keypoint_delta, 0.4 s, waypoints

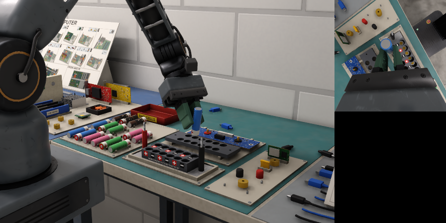R 56 303 926, 28 78 -56, -88 -2 -47, 16. Base. Camera 1213, 0 29 96, 100 1 0

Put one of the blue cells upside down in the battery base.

R502528499479500490507501508 B500500500
